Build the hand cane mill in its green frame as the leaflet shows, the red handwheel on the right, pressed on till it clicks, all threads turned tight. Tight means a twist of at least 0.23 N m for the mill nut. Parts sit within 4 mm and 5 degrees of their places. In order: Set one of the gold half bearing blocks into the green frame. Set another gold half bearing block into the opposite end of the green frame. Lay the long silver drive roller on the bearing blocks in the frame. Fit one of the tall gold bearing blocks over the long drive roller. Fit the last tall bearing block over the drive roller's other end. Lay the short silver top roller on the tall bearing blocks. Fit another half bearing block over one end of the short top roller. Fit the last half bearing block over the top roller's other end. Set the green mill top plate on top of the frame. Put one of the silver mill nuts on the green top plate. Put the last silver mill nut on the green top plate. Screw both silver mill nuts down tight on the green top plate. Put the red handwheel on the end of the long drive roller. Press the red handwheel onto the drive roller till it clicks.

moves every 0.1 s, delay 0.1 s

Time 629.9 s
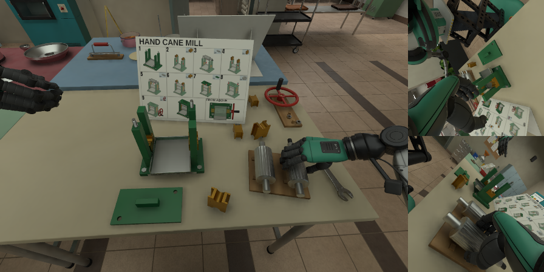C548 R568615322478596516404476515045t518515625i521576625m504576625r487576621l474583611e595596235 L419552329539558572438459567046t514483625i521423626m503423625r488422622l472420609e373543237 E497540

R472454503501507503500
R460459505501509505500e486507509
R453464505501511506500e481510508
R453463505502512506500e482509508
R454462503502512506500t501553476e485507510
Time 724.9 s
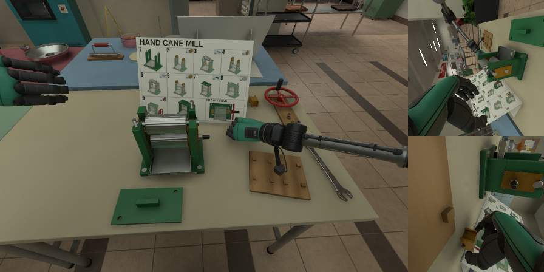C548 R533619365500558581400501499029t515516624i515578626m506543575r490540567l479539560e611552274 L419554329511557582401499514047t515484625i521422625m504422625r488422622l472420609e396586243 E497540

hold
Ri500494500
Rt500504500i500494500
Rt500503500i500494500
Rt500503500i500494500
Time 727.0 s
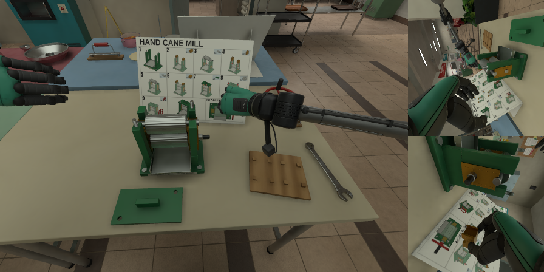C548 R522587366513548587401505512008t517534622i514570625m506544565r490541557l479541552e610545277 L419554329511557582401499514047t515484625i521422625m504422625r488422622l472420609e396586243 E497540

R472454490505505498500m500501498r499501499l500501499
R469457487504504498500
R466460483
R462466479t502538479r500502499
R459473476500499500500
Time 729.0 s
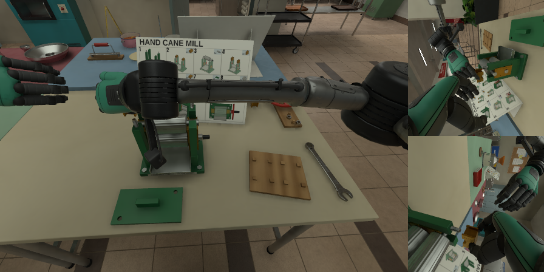C548 R458566337497558581400500496009t516534622i514571625m506545563r490543556l478542551e568540302 L419554329511557582401499514047t515484625i521422625m504422625r488422622l472420609e396586243 E497540

R502504501500497500500
R505509502500494500500
R506513502500494499500
R505514502500495499500t507536480i511443465
R503515501500497500500
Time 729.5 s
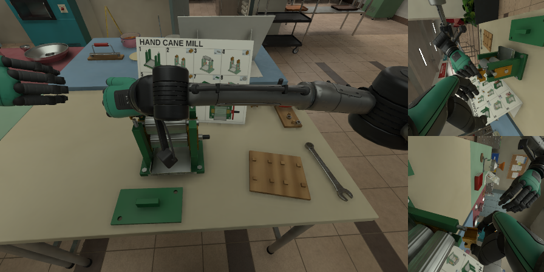C548 R459570338492558581401501489008t511535622i516571625m506545563r490543556l478542551e571541301 L419554329511557582401499514047t515484625i521422625m504422625r488422622l472420609e396586243 E497540

R501515500
R500514499
R500515499
R500513499499500499500t510536480
hold
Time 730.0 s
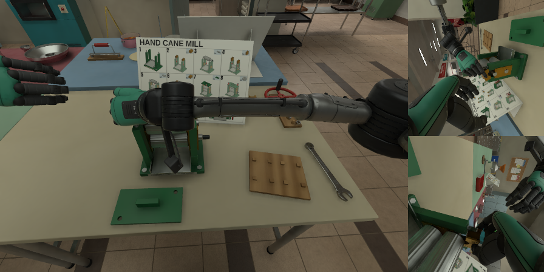C548 R459576339489557581401500487008t508535621i514571625m506545563r490543556l478542551e572545301 L419554329511557582401499514047t515484625i521422625m504422625r488422622l472420609e396587243 E497540

hold
Rt514536481i513444466
hold
R501504498
R500498498
R500490499499500499500t514537480
R500484499500500500500
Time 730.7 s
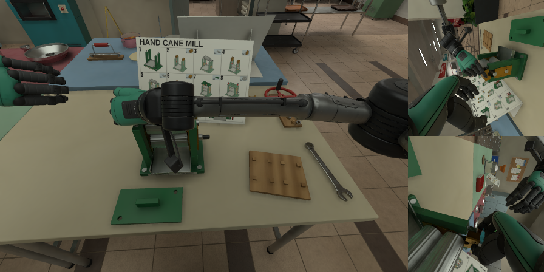C548 R459575339490558581401501487009t510534622i514571625m506545563r490543556l478542551e572545300 L419554329511557582401499514047t515484625i521422625m504422625r488422622l472420609e396586243 E497540

R500479499
R499479499
R499484500
R500491500t501537479
hold
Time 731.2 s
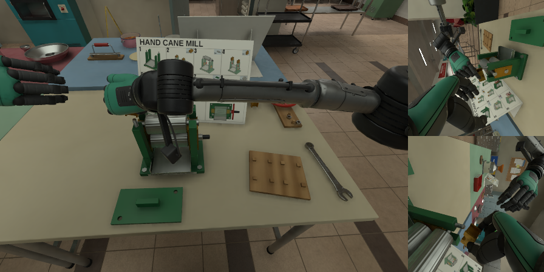C548 R459567339490558581401501487009t520534623i514571624m506545563r490543556l478542551e572540301 L419554329511557582401499514047t515484625i521422625m504422625r488422622l472420609e396586243 E497540

hold
hold
R500496500504499499500
R500494500507499497500e499492501
R500493499509499496500t500537480
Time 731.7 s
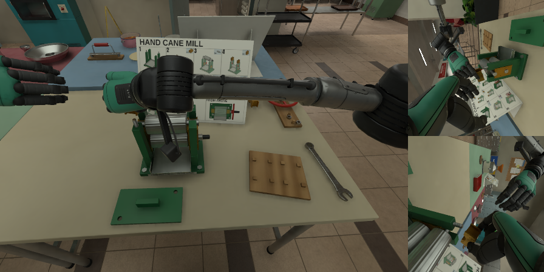C548 R459566339489557582401501486009t519534623i514571624m506545563r490543556l478542551e572540301 L419554329511557582401499514047t515484625i521422625m504422625r488422622l472420609e396586243 E497540

R500495498509499495500
R500497498509499495500
R500498499509499495500
R500501499509499495500
R500503499509499495500
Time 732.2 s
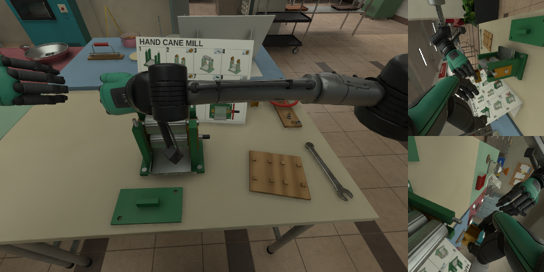C548 R459564339492544589402511486009t518534623i514571624m506545563r490543556l478542551e571537301 L419554329511557582401499514047t515484625i521422625m504422625r488422622l472420609e396586243 E497540

R501504499508499496500
R501505499507499496500
hold
Rt500537480i512444465
hold
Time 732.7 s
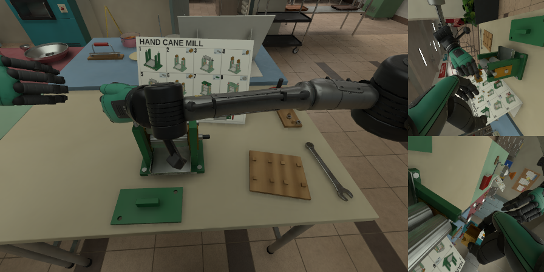C548 R460565339493533594403520486009t518534623i514571624m506545563r490543556l478542551e570537302 L419554329511557582401499514047t515484625i521422625m504422625r488422622l472420609e396586243 E497540

hold
R499507499500501501500
R499514499
R499518499499501501500
R500516500
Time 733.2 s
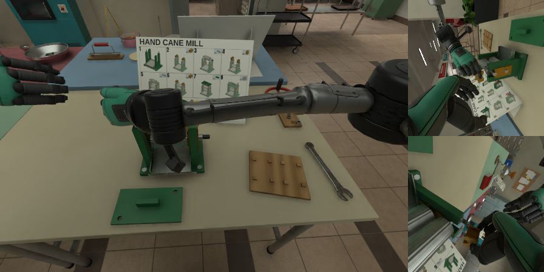C548 R459568339494533594403519487009t512534622i515571625m506545563r490543556l478542551e569539302 L419554329511557582401499514047t515484625i521422625m504422625r488422622l472420609e396586243 E497540

R500515499500500501500
R500514499t508536480
R500514499
R500517499
R500516500t512538480i512445467
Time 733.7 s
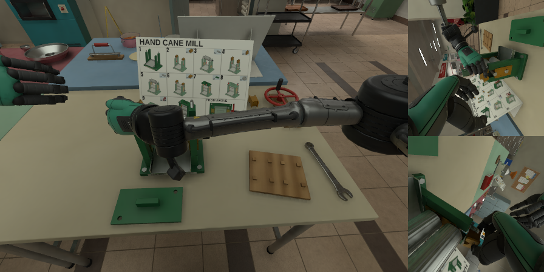C548 R459574339493532594402518487009t509534622i515570624m506545563r490543556l478542551e569544302 L419554329511557582401499514047t515484625i521422625m504422625r488422622l472420609e396586243 E497540

R500513500t514542476i511448471
hold
hold
R501501500e500494501
R501491500499500499500e500490501
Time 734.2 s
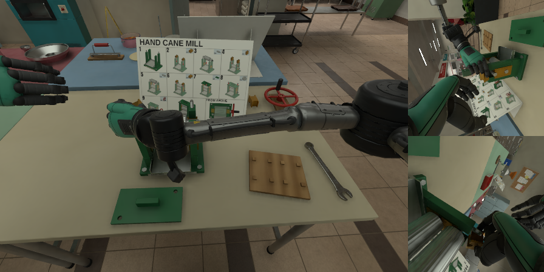C548 R459576339493532594402517487008t501535620i515569624m506545563r490543556l478542551e569546302 L419554329511557582401499514047t515484625i521422625m504422625r488422622l472420609e396587243 E497540

R501483500501500500500t518539478i511447470e501488501
R501478500e501488501
R501484499
hold
hold
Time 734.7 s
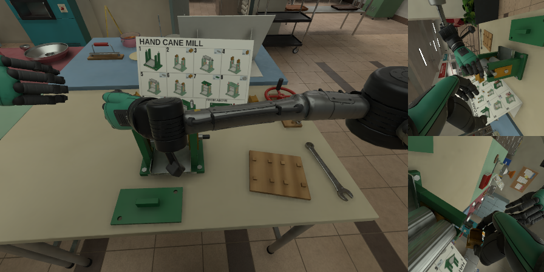C548 R459569338493532595402517487007t504536621i516571625m506545563r490543556l478542551e569541302 L419554329511557582401499514047t515484625i521422625m504422625r488422622l472420609e396586243 E497540

hold
R500496499499502503500t515538479i510446469
R500494498497504506500
R500493498495506508500
R500495499494506508500
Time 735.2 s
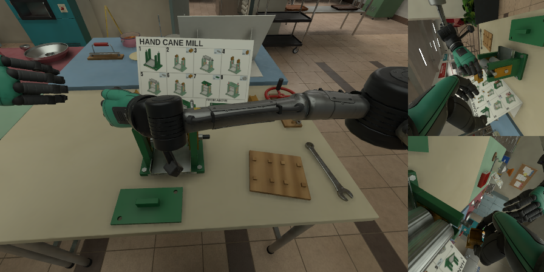C548 R459568338494533594401513489007t504536621i516571625m506545563r490543556l478542551e569541301 L419554329511557582401499514047t515484625i521422625m504422625r488422622l472420609e396586243 E497540

R500496499495506508500
R501498499495506507500
R500500498495506507500
R500501499495506507500
R500504498496505507500
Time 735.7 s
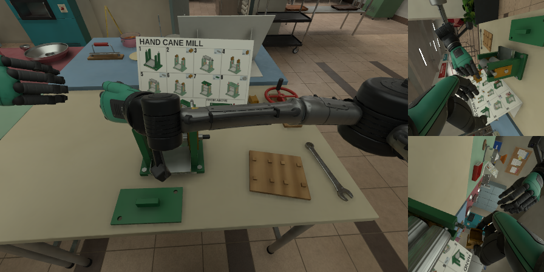C548 R459567338499542591400500499007t504536621i516571625m506545563r490543556l478542551e568545301 L419554329511557582401499514047t515484625i521422625m504422625r488422622l472420609e396586243 E497540

R501503499497505506500
hold
R500500500499501501500
R500499499
R500499499t514537479
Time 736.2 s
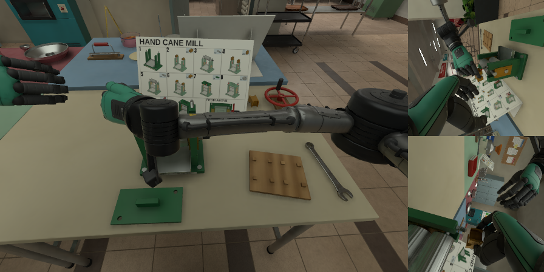C548 R460569337501546589400492506007t504536621i516571625m506545563r490543556l478542551e567549301 L419554329511557582401499514047t515484625i521422625m504422625r488422622l472420609e396586243 E497540

hold
R501501500501500501500
R501503500503499503500
R501506499504498505500
R501506499504497506500
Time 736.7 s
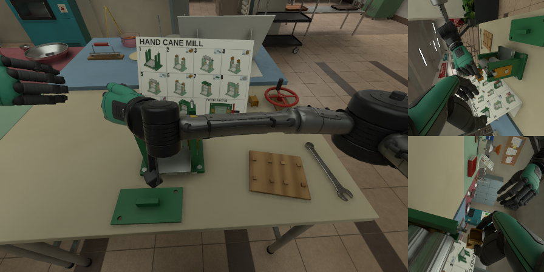C548 R460569337500545589401491505007t503536620i516570625m506545563r490543556l478542551e568550300 L419554329511557582401499514047t515484625i521422625m504422625r488422622l472420609e396586243 E497540

R501506500504497506500
R500506500504497506500
R500507500504497506500e508510495
R500507499505497505500
R501509499504498504500
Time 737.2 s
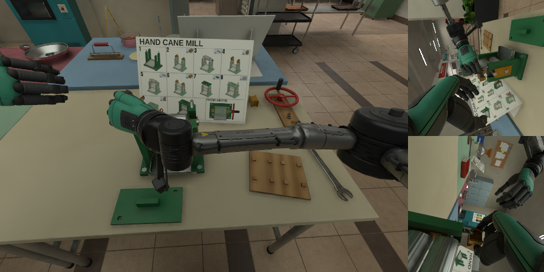C548 R459572337492539592402480499007t503536620i516570625m506545563r490543556l478542551e572556298 L419554329511557582401499514047t515484625i521422625m504422625r488422622l472420609e396586243 E497540

R501511499
R500513500
R500514500
R500512500
R501507500
